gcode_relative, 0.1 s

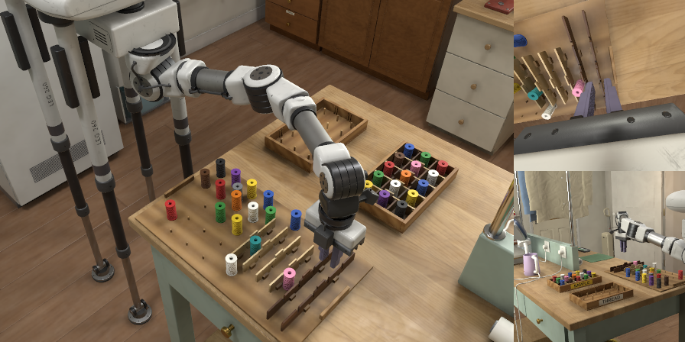R 909 -94 1032, 1 0 -100, 100 1 1, 17. Base. Camera 1236 -663 1874, -50 53 -69, 73 69 1

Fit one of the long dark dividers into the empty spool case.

G91 G1 X0.6 Y-0.1 Z-1.1
